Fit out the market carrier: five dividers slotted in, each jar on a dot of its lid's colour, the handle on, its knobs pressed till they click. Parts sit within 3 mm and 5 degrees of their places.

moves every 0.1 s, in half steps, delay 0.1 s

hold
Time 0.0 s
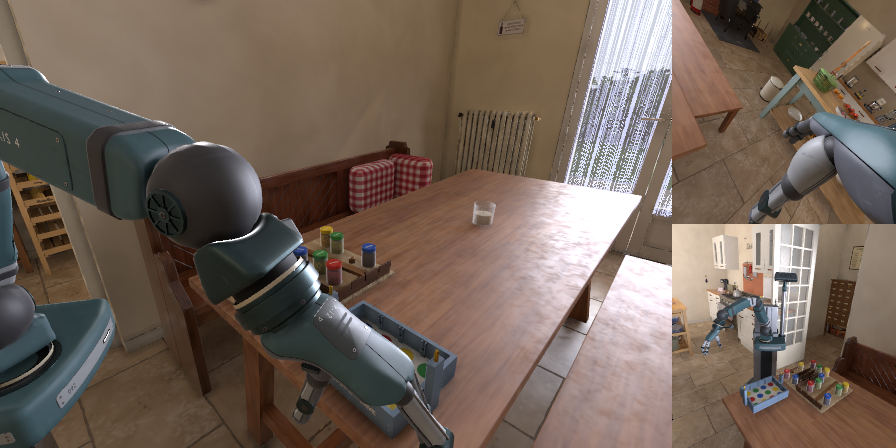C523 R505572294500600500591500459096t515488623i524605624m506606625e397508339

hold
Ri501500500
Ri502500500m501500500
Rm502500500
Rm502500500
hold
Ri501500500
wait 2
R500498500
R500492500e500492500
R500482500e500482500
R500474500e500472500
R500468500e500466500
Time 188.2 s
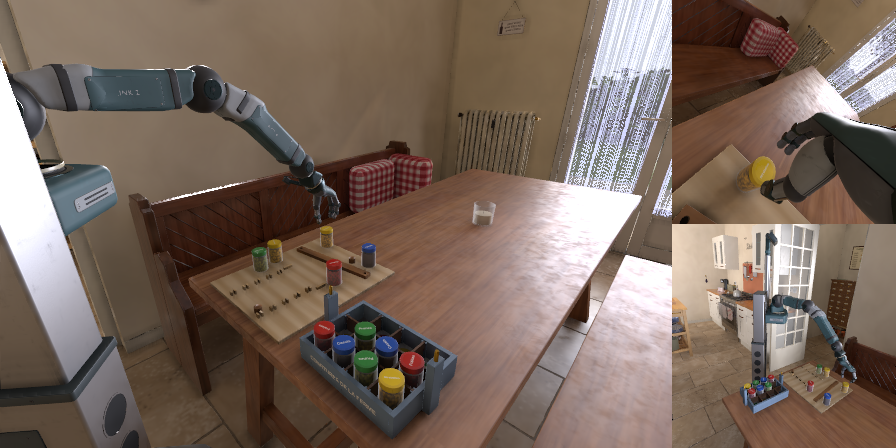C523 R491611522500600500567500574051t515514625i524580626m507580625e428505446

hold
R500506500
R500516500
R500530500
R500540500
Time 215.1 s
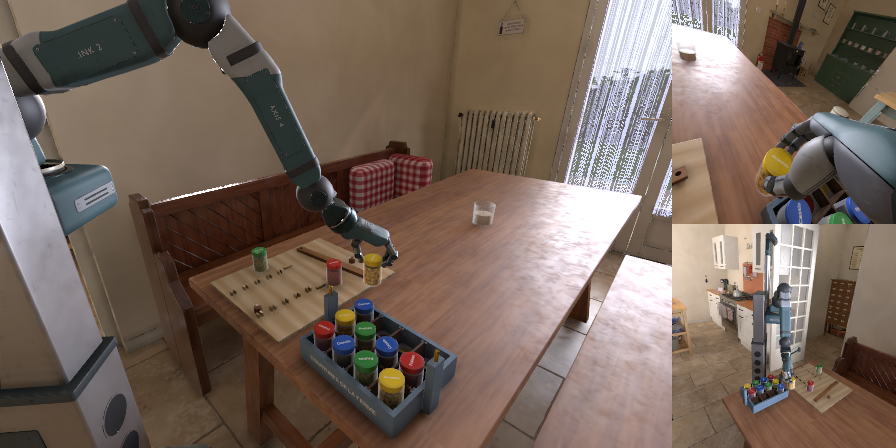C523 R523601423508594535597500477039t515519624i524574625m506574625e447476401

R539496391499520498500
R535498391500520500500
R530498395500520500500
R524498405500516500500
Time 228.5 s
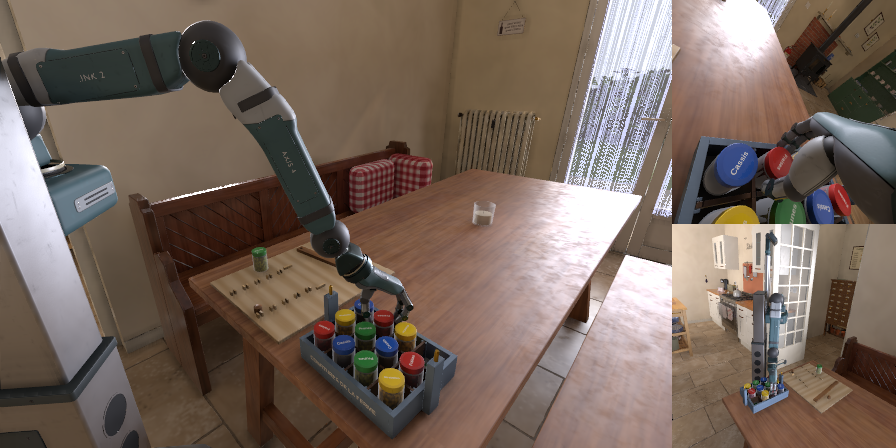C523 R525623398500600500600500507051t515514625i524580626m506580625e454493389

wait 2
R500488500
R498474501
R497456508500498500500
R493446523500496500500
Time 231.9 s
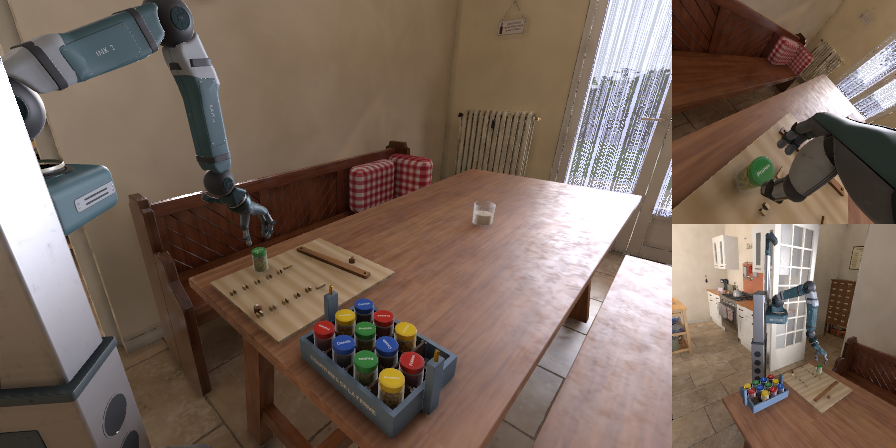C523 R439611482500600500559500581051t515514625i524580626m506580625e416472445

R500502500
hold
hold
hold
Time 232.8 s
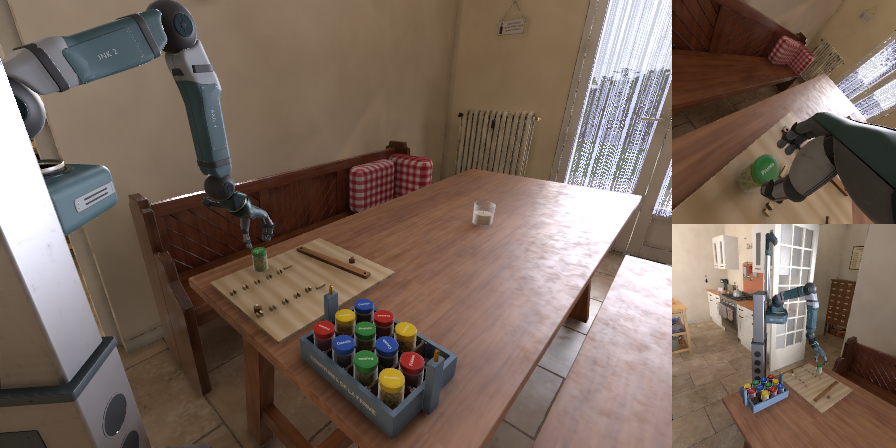C523 R439615482500600500559500581051t515514625i524580626m506580625e417475446

R500530500
R500522500500500500500
R500516500
R500508500
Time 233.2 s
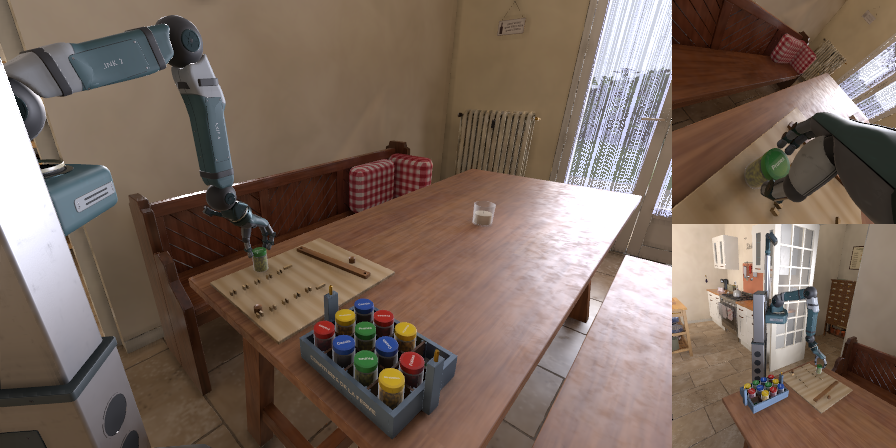C523 R439622482500600500559500581051t515514625i524580626m506580625e418481448

R500504500
hold
Rt500506500i500494500m500495500
hold
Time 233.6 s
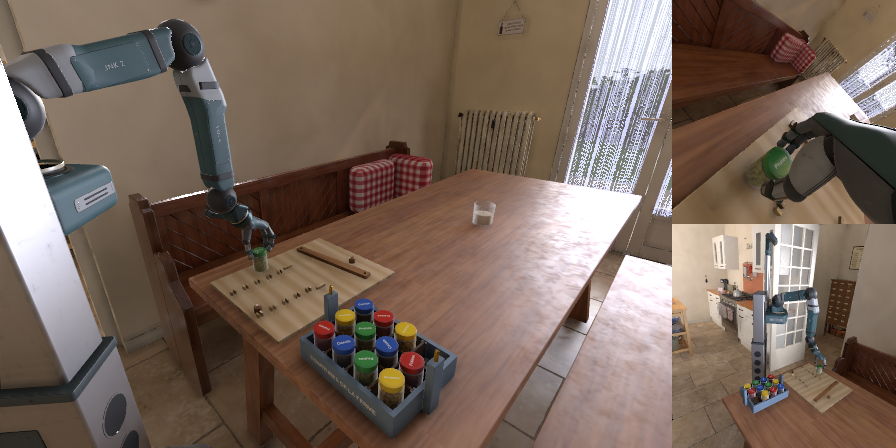C523 R439623482500600500559500581051t515514625i524580626m506580625e419483449

Ri500494499m500495500
Rt500505499m500495500
Rt500500499i500499500m500495500
Rt500503499i499499500m500499500
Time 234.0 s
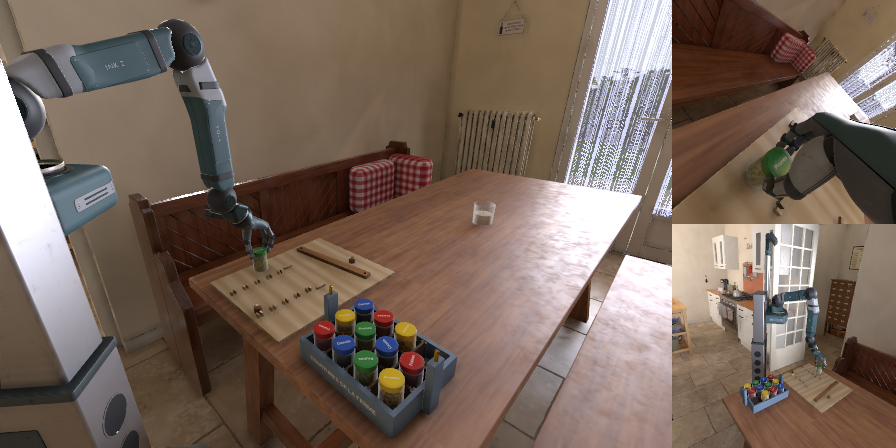C523 R439623482500600500559500581041t515518625i524575625m506575625e419483449

Rt501508499i499496500m500498499
Rt501514498i499494499m500496498
Rt501515498i499493499m500495498
Rm500494499
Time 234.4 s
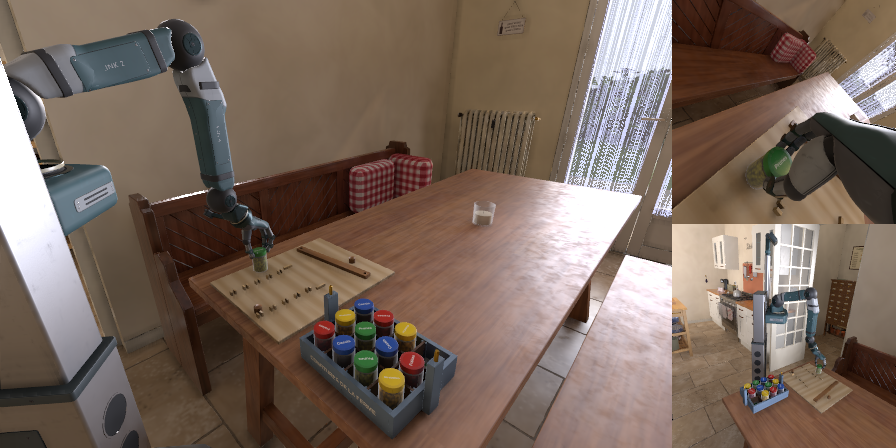C523 R439623482500600500559500581040t515519624i524574626m506574625e419483449

Ri499492499m500494499
hold
hold
R500486500
R504472500
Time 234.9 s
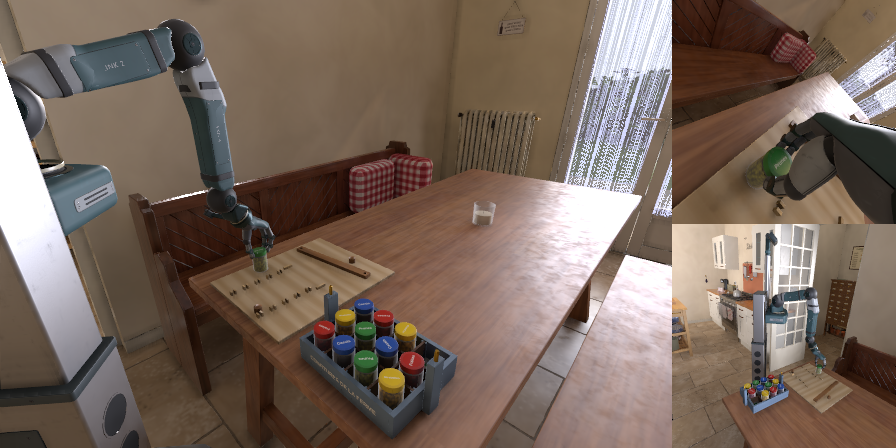C523 R439623482500600500559500581040t515519624i524574626m506574625e419483449

R518458496500504500500
R538450491500508500500
R568460481500514500500
R595476471500520500500
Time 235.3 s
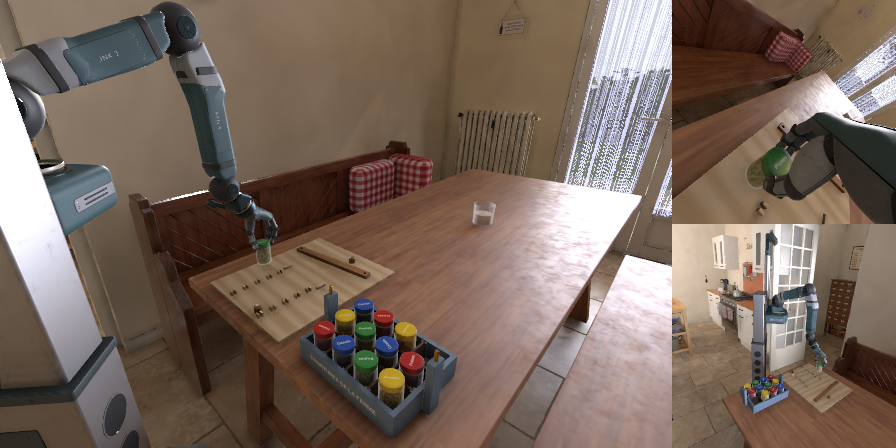C523 R444614481500600500562500578040t515519624i524574626m506574625e419476445

R608486462500524500500
R609488460500524500500
R606488452500524500500
R605488446500522500500
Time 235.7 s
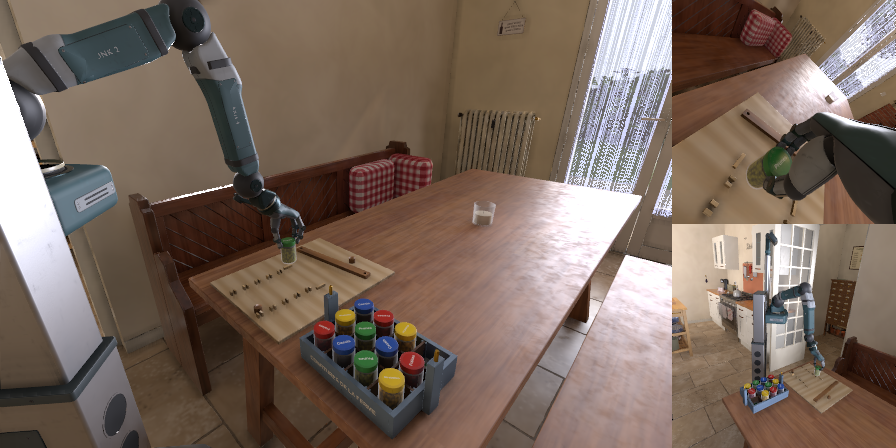C523 R466611474500600500574500567040t515519624i524574626m506574625e427474436

R602488441499522498500
R600488435499522498500
R596488431499522498500
R592488428500522500500
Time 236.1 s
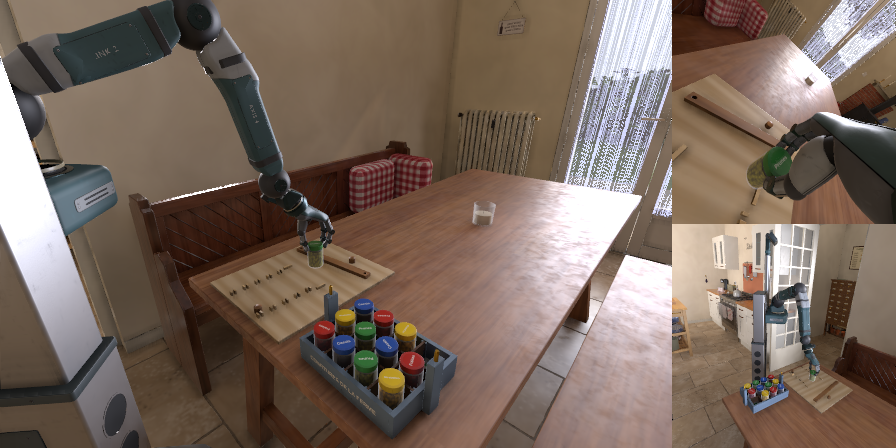C523 R487609462500600500584500554040t515519624i524574626m506574625e436475427

R590488424500522500500
R588488419499520498500
R584488416499520498500
R579488414499520498500
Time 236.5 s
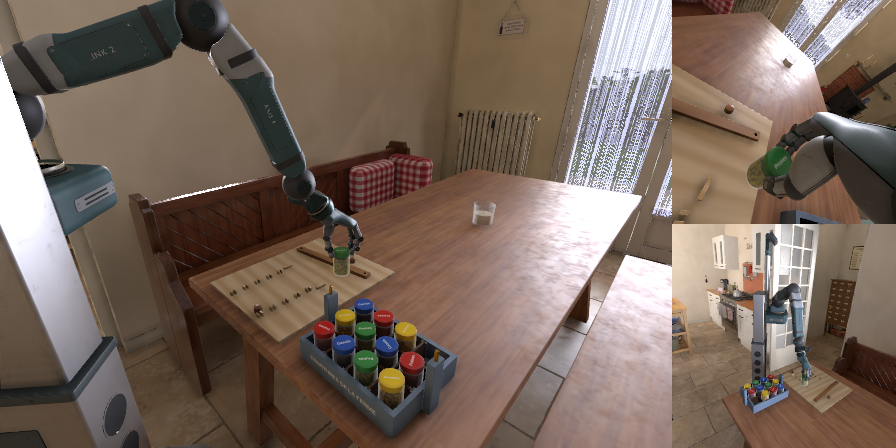C523 R505607447500600500591500541040t515519624i524574626m506574625e442476416

R575488410500520500500
R571490407500520500500
R567490404501520497500
R564488401501520497500
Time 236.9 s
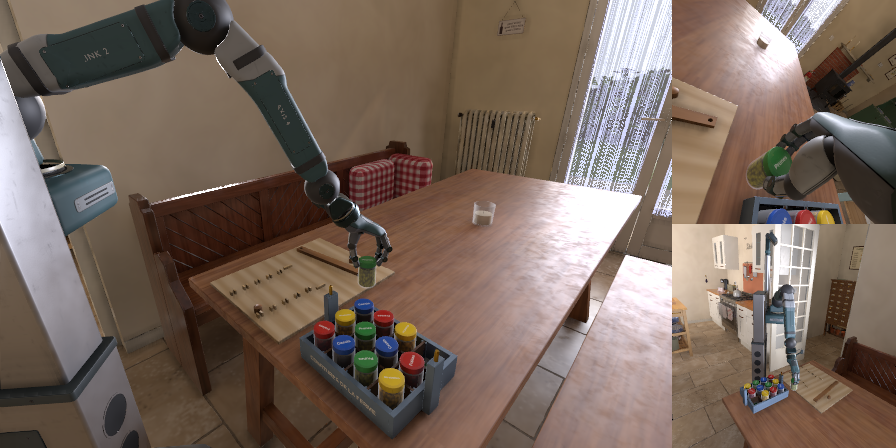C523 R520605428500600500596501527040t515519624i524574626m506574625e447478406

R560488398500520500500
R557490396500520500500
R552490394500518500500
R549490393499518498500
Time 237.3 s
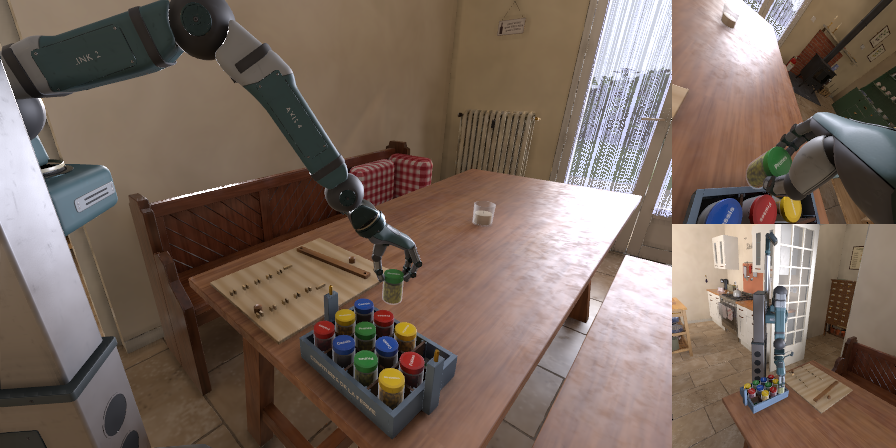C523 R533603408500600500599500512040t515519624i524574626m506574625e450481395

R544488391499518498500
R538490394500518500500
R532490403500516500500t500513498m500494498
R525494417500514500500
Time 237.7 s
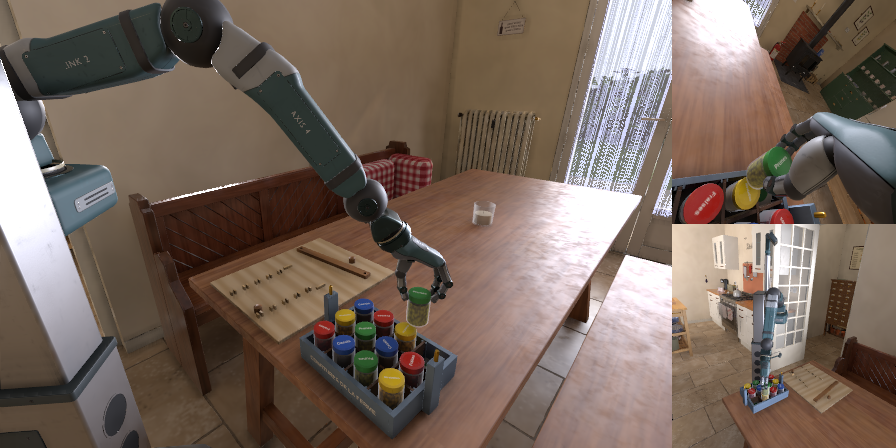C523 R542601386500600500600500499040t515519624i524574626m506574625e452484384

R515502442
R507510468499504498500
R502512486499502498500
R500508496
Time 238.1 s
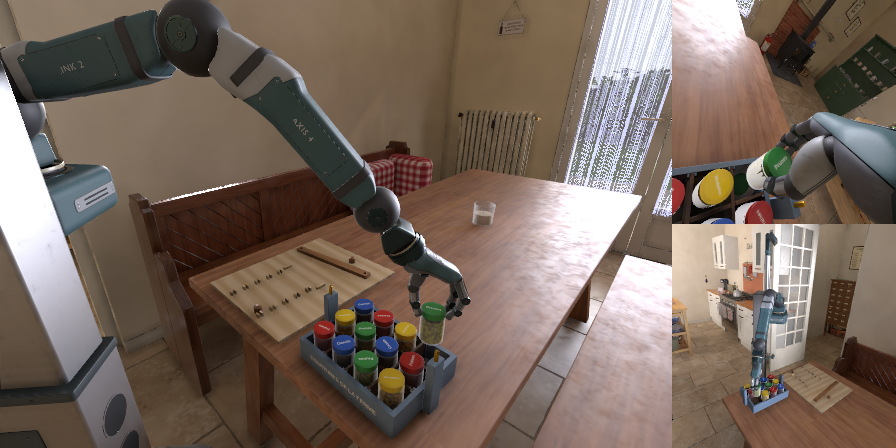C523 R545602376500600500600500494040t514519624i524573626m506574625e453487378

R499504498
hold
R500500500
hold
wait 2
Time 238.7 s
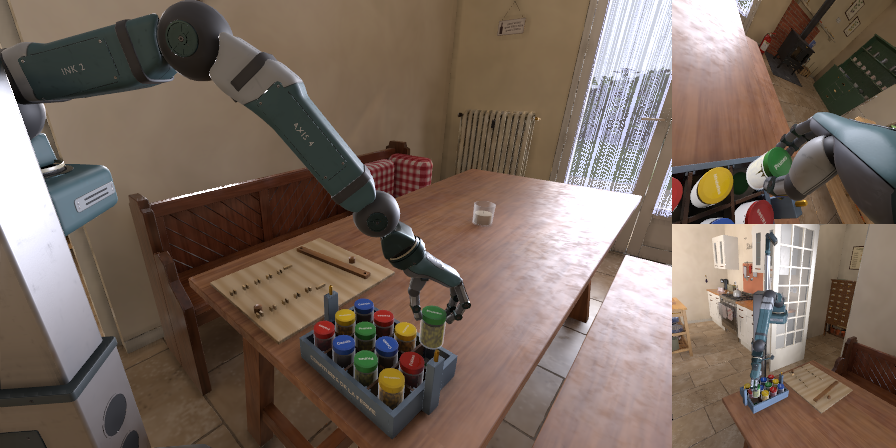C523 R545603376500600500600500494040t514519624i524573626m506574625e453488378

R500508500
R500522500
R498540501
R499554503
R499560503
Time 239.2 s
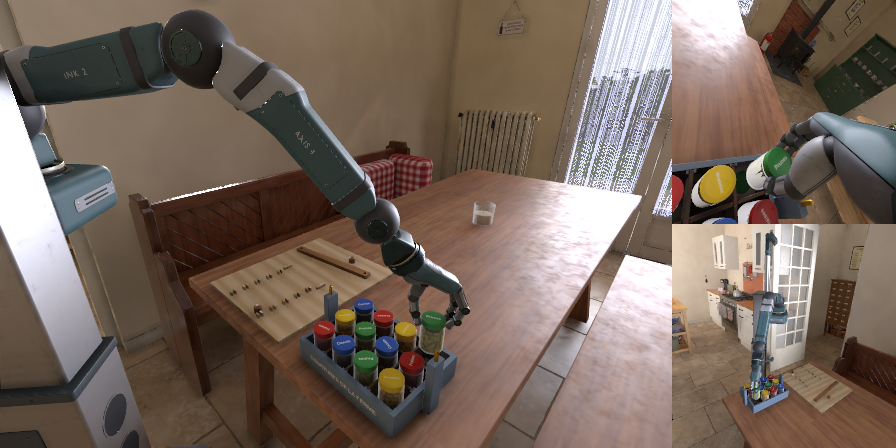C523 R545608376500600500600500494040t514519624i524573626m506574625e454492378

R499558503
R498546501
R500530500
R500516500
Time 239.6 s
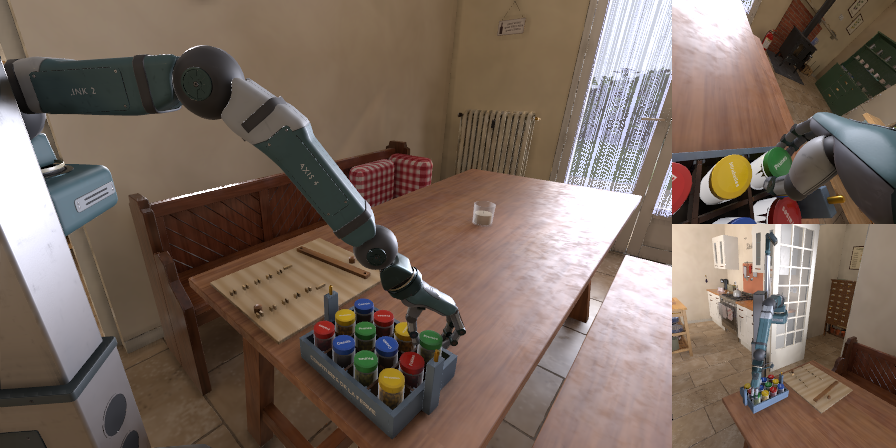C523 R545620376500600500600500494040t514519624i524573626m506574625e455502378

R500510500
R500504500
Rt501510499i500495499m500496499
Rt501503500i500498500m500499500
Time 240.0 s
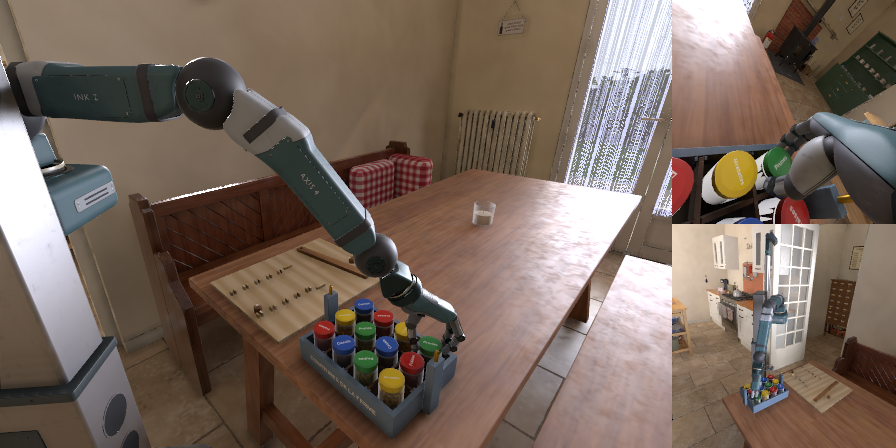C523 R545622376500600500600500494039t514519624i524573626m506574625e456505378

Rt500499500i500501500m500501500
R500502500t500497500i500504500m500503500
Rt500495500i500505500m500505500
Rt501495500i500506500m500506500
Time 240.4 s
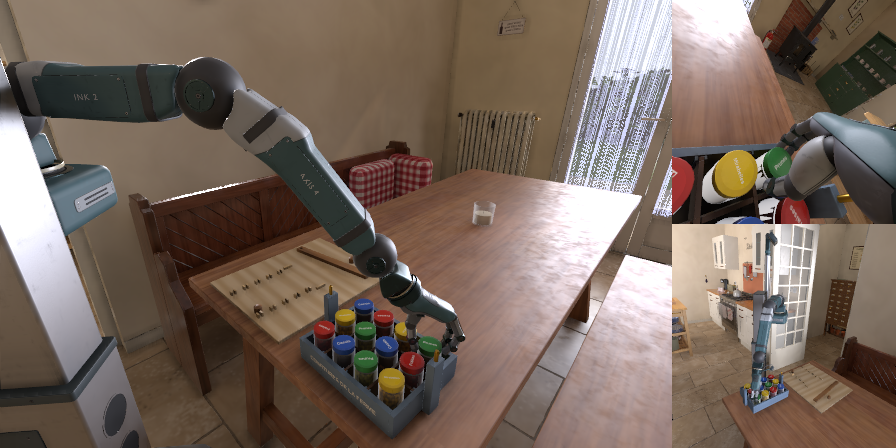C523 R545622376500600500600500494043t514517625i524575626m506575625e456505378

Rt501497500i500504500m500503500
Rt501500500i500502500
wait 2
R500488500i500499500
R499474503
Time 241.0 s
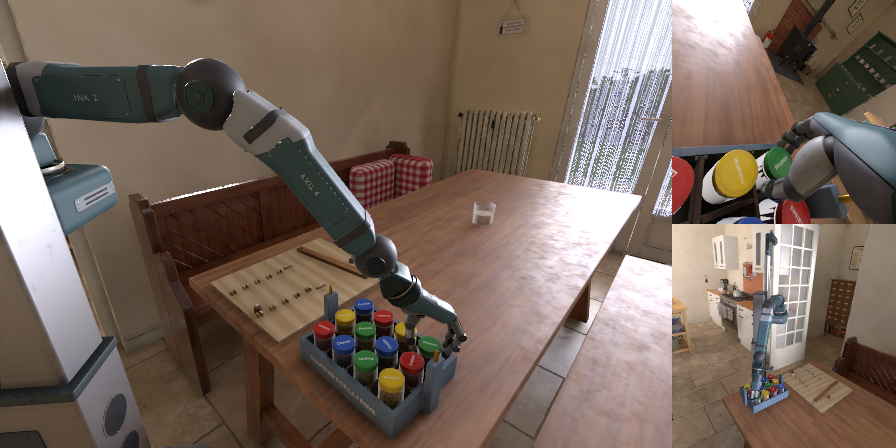C523 R545623376500600500600500494051t515514625i524580626m506580625e456506378

R499454512500498500500
R498444528498494501500t500505500i500494500m500495500
R496458562498488501500
R493484592498482501500t500505500i500494500m500495500
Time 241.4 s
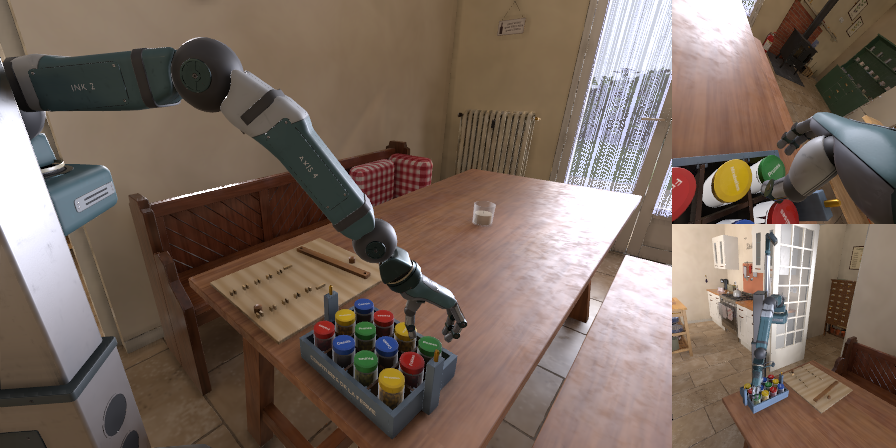C523 R544614379500600500600500496049t515514625i524579626m506579625e455498379

R489500609497478499500t500501500i500498500m500499500
R484506611497476499500t500505499i499496499m500498499
R479508614497476499500t500503500i500499500m500498500
R476508613497478499500t500505499i500497499
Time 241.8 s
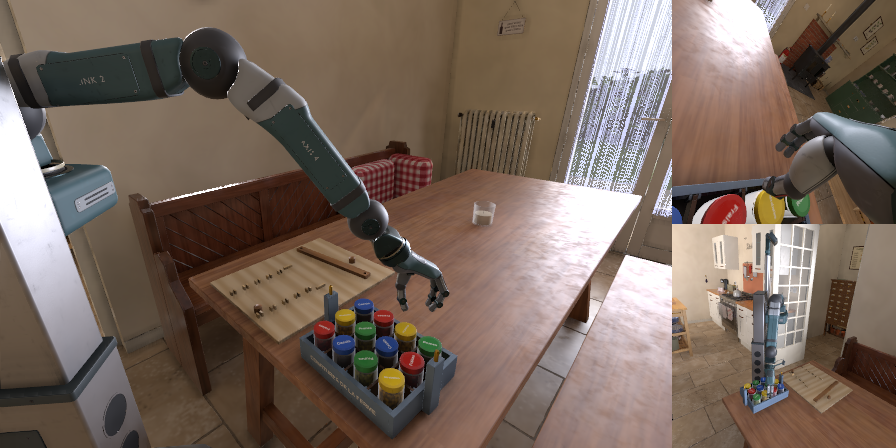C523 R542613399501600498599499510040t515519625i524573626m506575625e455495389

R471510613497478499500t500501500i500501500
R468510610497476499500
R465508609497476499500t500498500
R461508609497478499500t500499500
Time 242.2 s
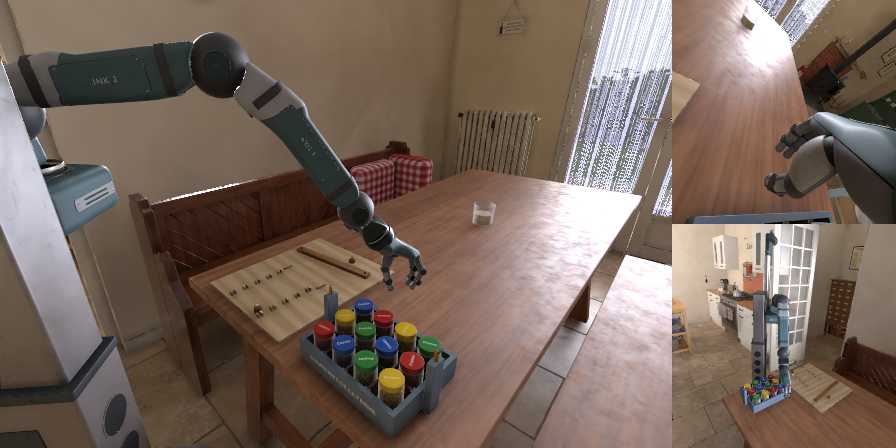C523 R537615422502600496596499527035t515523624i524572625m506573625e453495401

R456508607497478499500
R453508606497476499500
R449508604497476499500
R447508603497476499500
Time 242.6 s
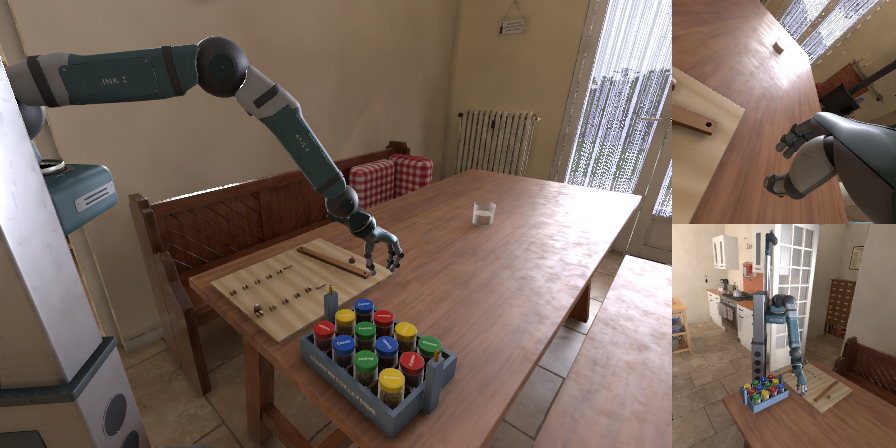C523 R528616443504600494590499543036t515522624i524572625m506573625e450495412

R443508600497478499500
R440508597497478499500
R434508595497476499500
R432508594497476499500
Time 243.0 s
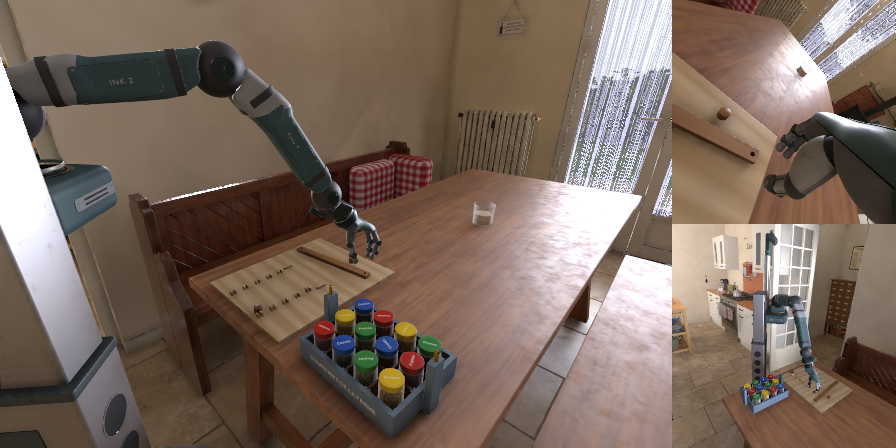C523 R517618464506600492582500558036t515522624i524572625m506573625e445496423

R430508591499476498500
R428510587499478498500
R434510575499480498500
R445510561499484498500
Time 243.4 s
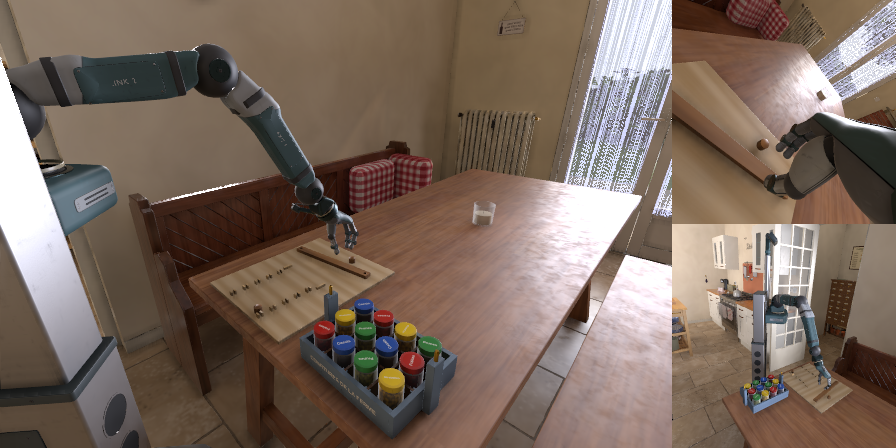C523 R502620482509599492571500571036t515522624i524572625m506573625e439496433

R463514539499490498500
R482520517500494500500
R494518505
R499512503
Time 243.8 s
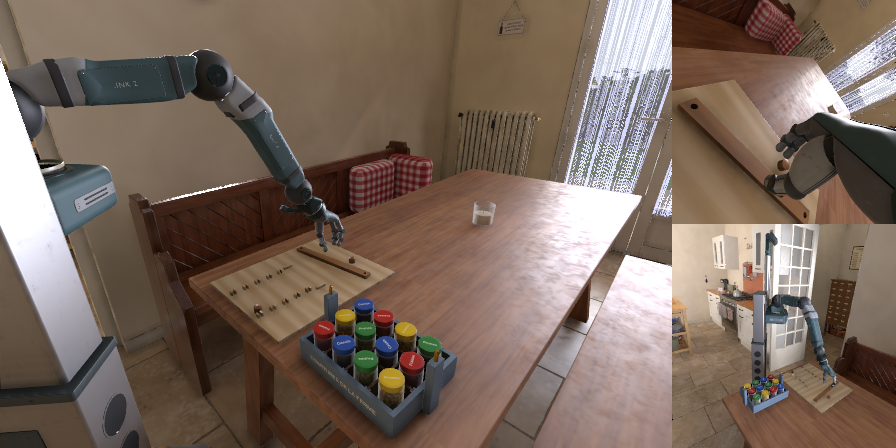C523 R495623491510599492564500577036t515522624i524572625m506573625e435498438

hold
R498502501
hold
hold
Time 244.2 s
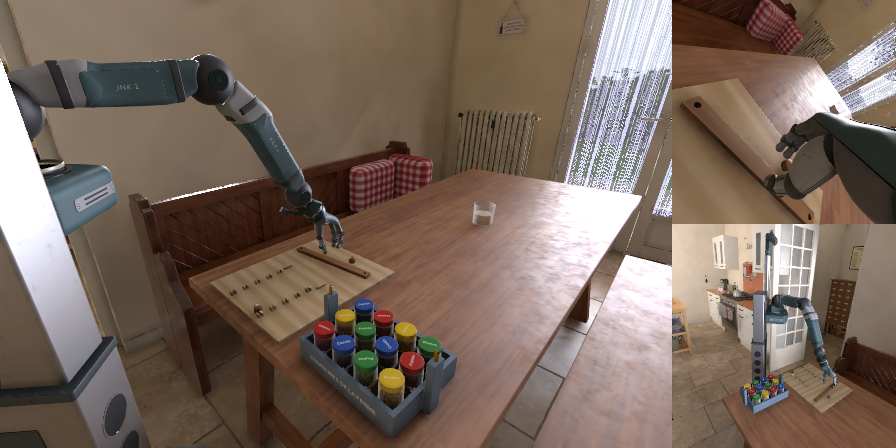C523 R494625491510599492564500577036t515522624i524572625m506573625e435500438

hold
R500508500
R500518500
R500530500
R500536500
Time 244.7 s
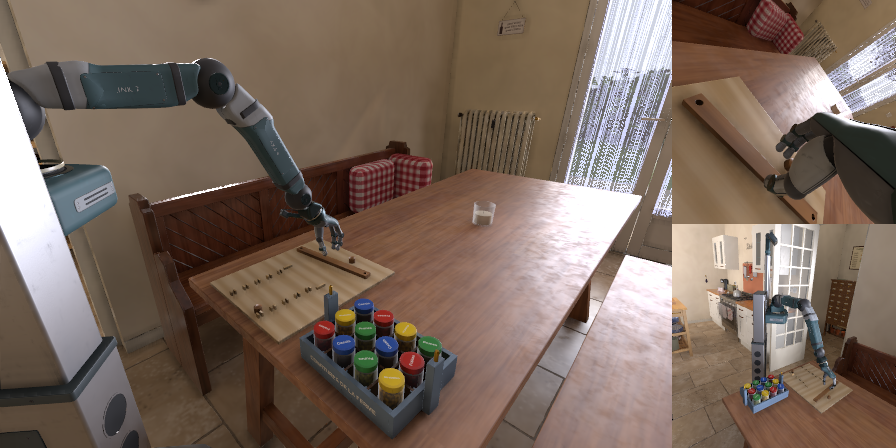C523 R494627491510599492564500577036t515522624i524572625m506573625e435502438

R500536500
R500530500
R500524500500500500500
R500518500
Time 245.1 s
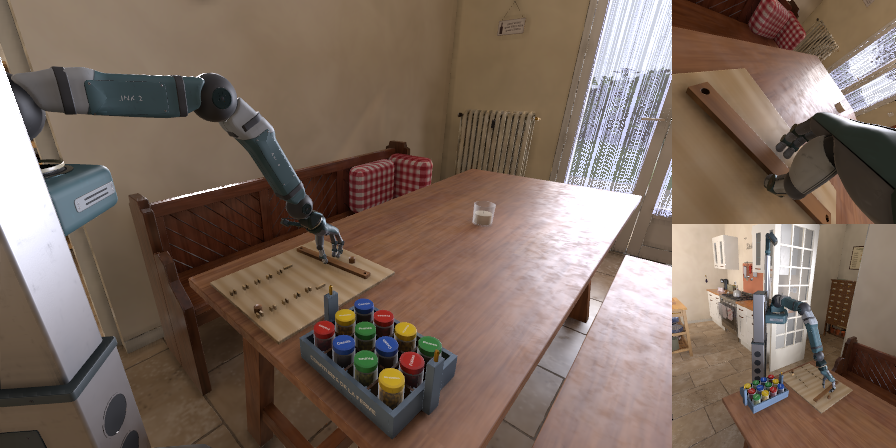C523 R494634491510599492564500577036t515522624i524572625m506573625e435509438

hold
hold
Rt500504500i500496500m500495500
hold
Rt500504500m500495500
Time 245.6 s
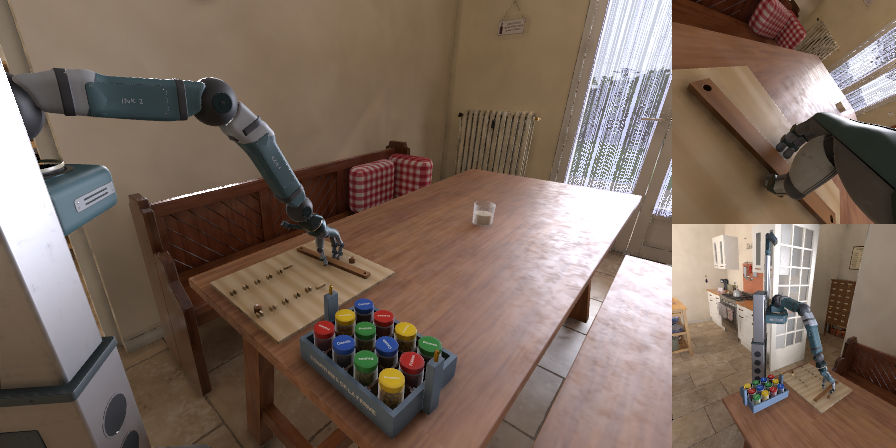C523 R494636491510599492564500577035t515522624i523572625m506572625e435511438

Rt500504500i500495500m500495500
Rm500495500
Rt500503500i500495500m500495500
Rt500499500i500495500m501500500
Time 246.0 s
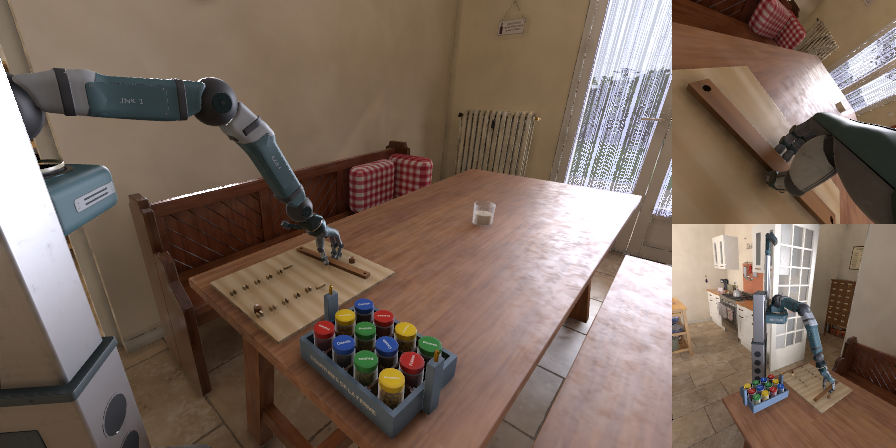C523 R494636491510599492564500577025t515527624i524567625m506566626e435511438

Ri500495500m500501500
Rt500501500i500499500m500499500
Rt500509498i500497499m500495498
Rt501517496i499494498m500491497
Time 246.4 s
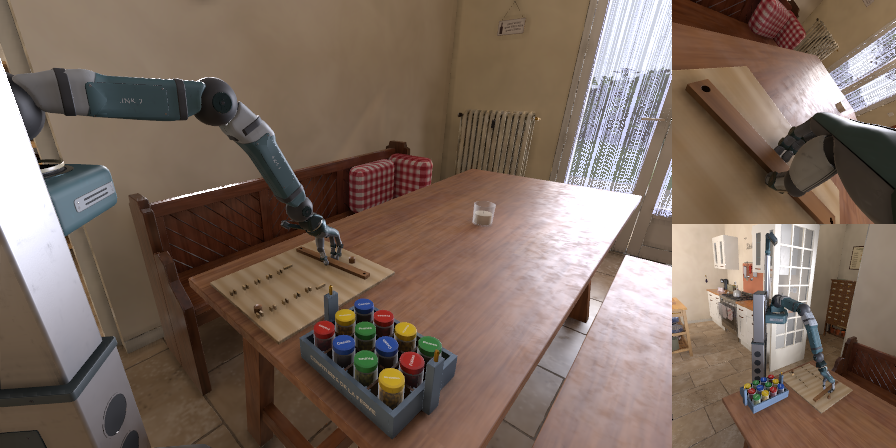C523 R494636491510599492564499577024t515525624i524565626m506565626e435511438

Rt502521494i499491497m499490496
Ri499490497m499490496
Rm499489496
hold
Rm500490496
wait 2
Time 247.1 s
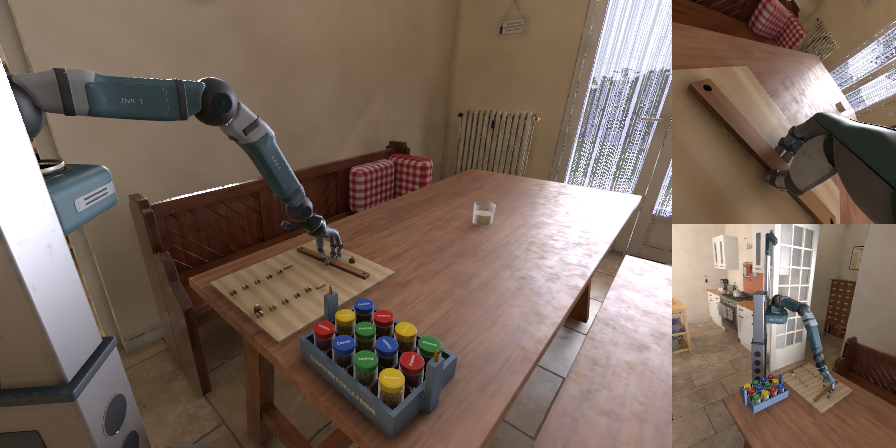C523 R494636491510599492564500577021t516528624i524564625m507564625e435511438

R500492500
R499478498
R505452496500502500500
R511436486500504500500
R528436460500508500500
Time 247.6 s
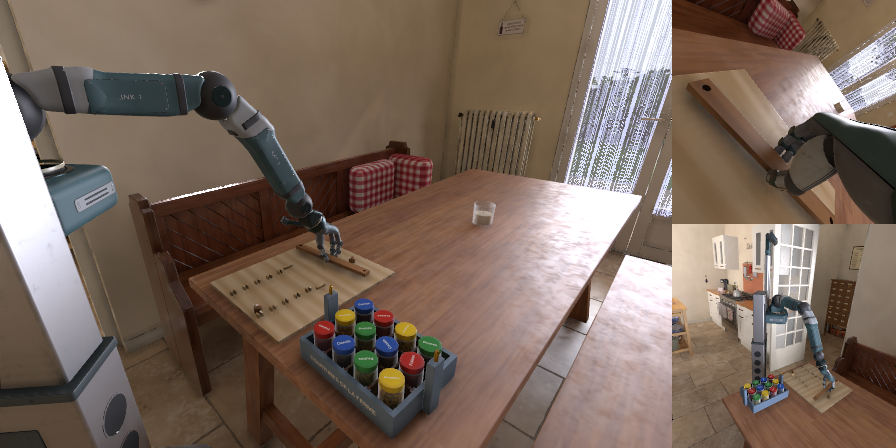C523 R494631491510599492565500576021t516528624i524564625m507564625e436506438

R542448434498514501500
R549460417498518501500
R550470408500518500500
R550474404500518500500
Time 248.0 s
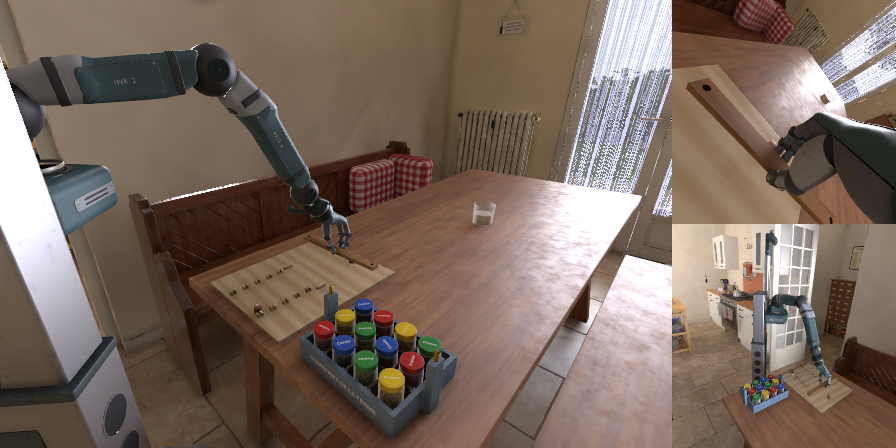C523 R502620479509599491571500570021t516528624i524564625m507564625e439494432

R546474401500518500500
R543474400500520500500
R540472397500520500500
R537472396500518500500
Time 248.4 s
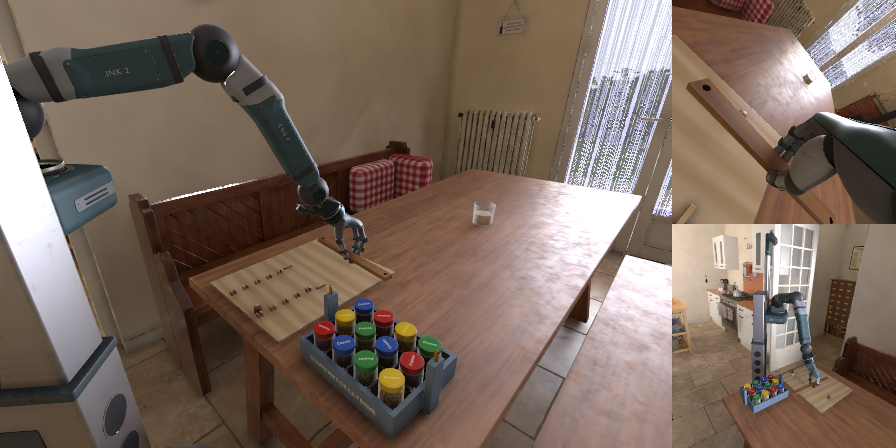C523 R511615459508599490580500560021t516528624i524564625m507564625e444488422

R532474394498518501500
R529474393498520501500
R525474393500520500500
R519472391500520500500
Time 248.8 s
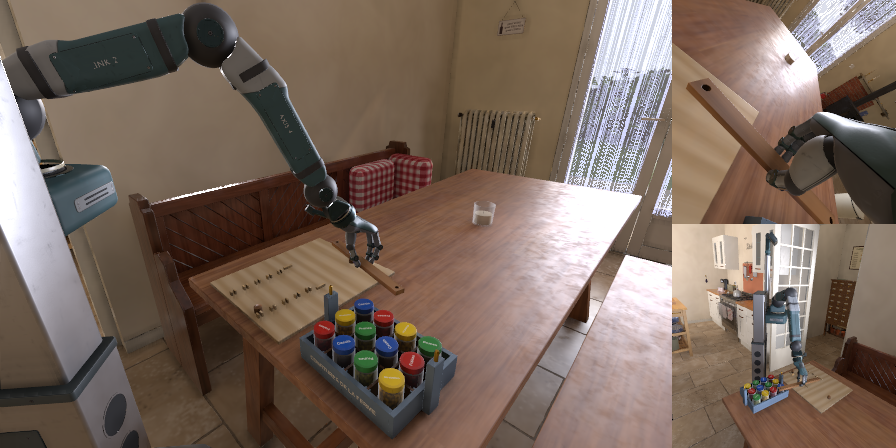C523 R518609438506599489587500548021t516528624i524564625m507564625e447482410

R517472390500518500500
R512472390500518500500
R511472391500520500500
R506474391500520500500
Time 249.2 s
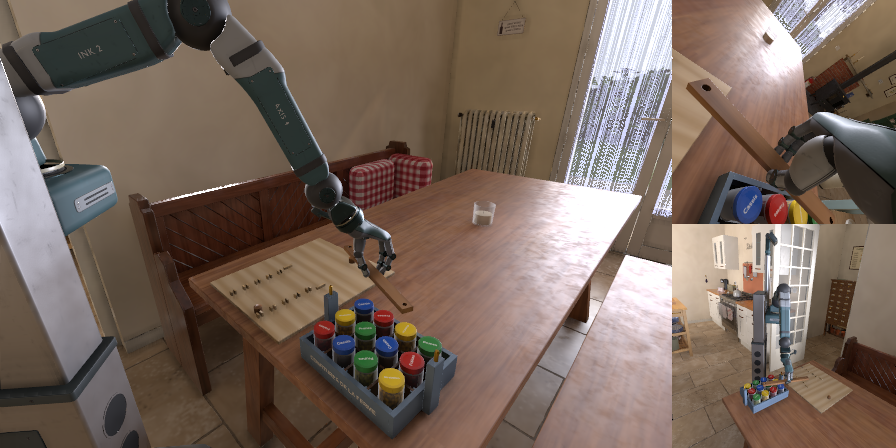C523 R521603416505599489593500536021t516528624i524564625m507564625e448476399

R501474389498520501500
R497472391498518501500
R494472394500518500500
R491474407500518500500
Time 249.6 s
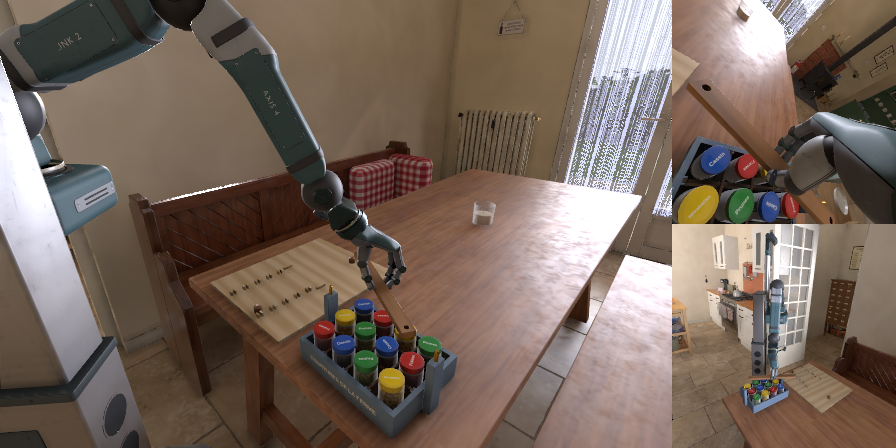C523 R522598393503599488598500522021t516528624i524564625m507564625e447470387

R489480421500514500500
R493488443500510500500
R495496462500506500500
R498498481
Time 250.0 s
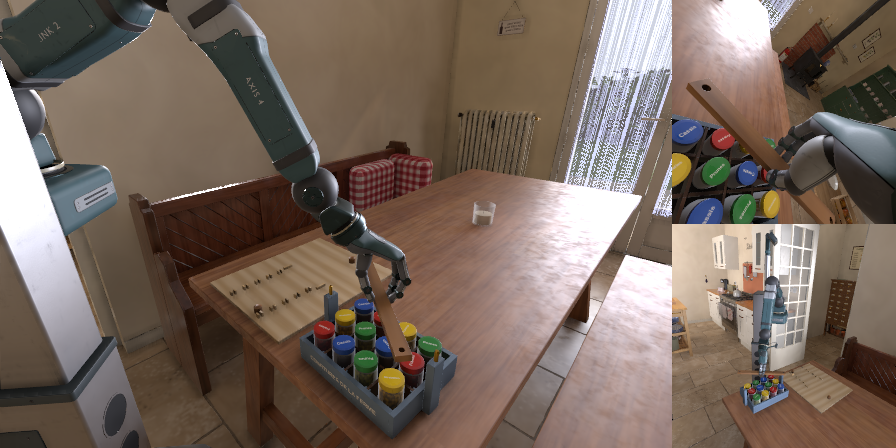C523 R520594378502599488599500511021t516528624i524564625m507564625e445466379

hold
hold
hold
R500500500500500500500 B497500503
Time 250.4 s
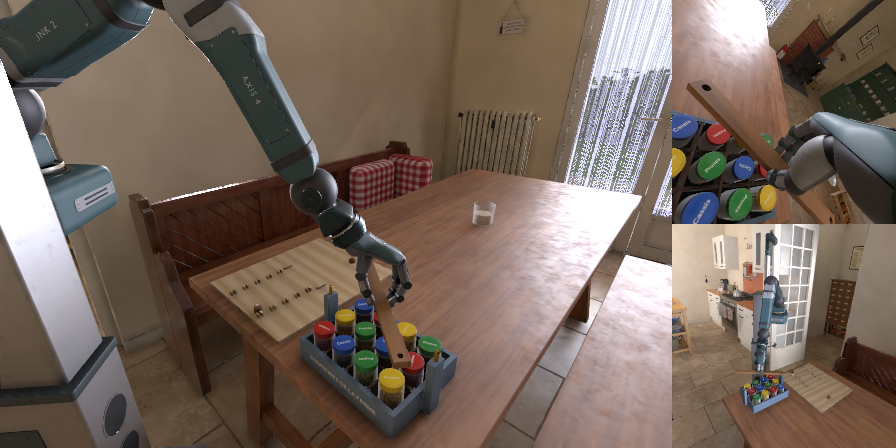C523 R520594375501599488599500510021t516528624i524564625m507564625e444466378

B490500511
B479500523
B467499535
R499500498 B457498547
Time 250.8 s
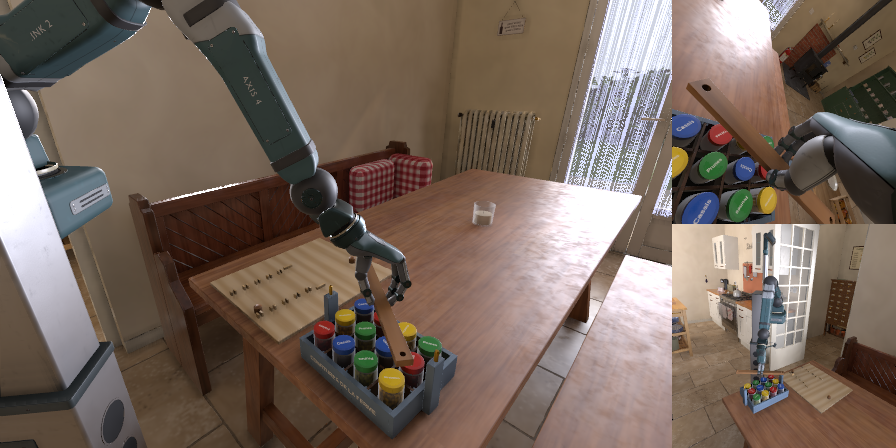C523 R520594376502599487599500514021t516528624i524564625m507564625e444466376

R500500500 B448497556
B441497562
B436496567
R500500500 B433496572
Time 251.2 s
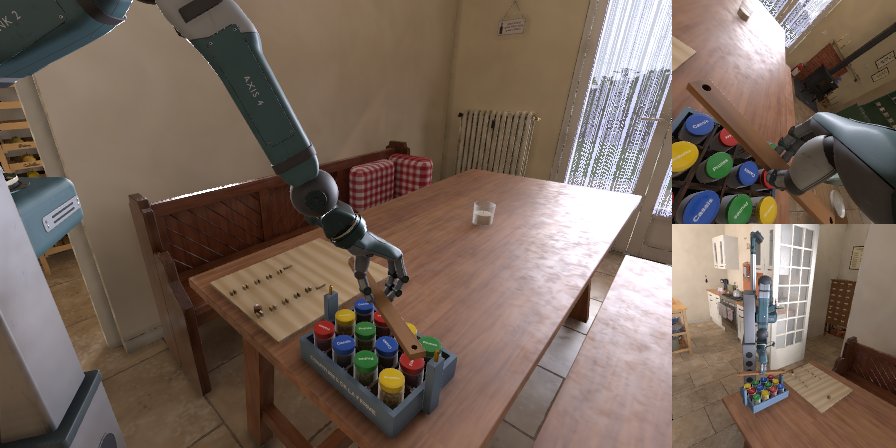C523 R519594378504599488595500530021t516528624i524564625m507564625e445466367

B431495574
B431495573
B434495571
B438496564
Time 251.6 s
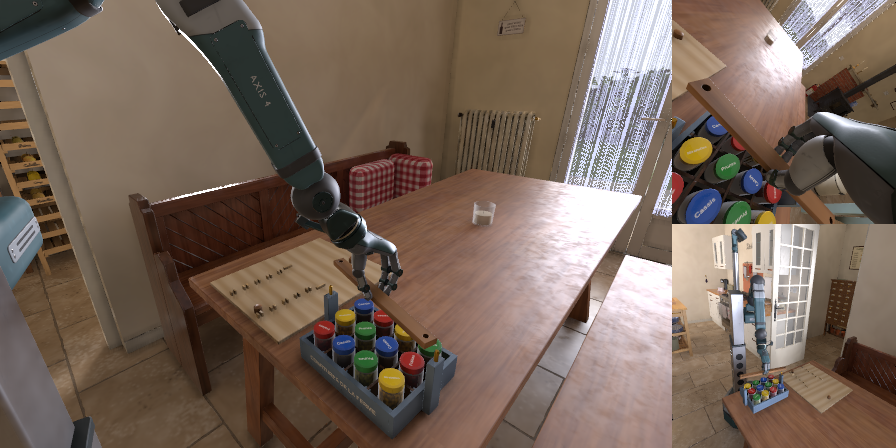C523 R518594382506599489586500550021t516528624i524564625m507564625e448466355

B444497558
B452497550
B462498542
R499498503 B472498529
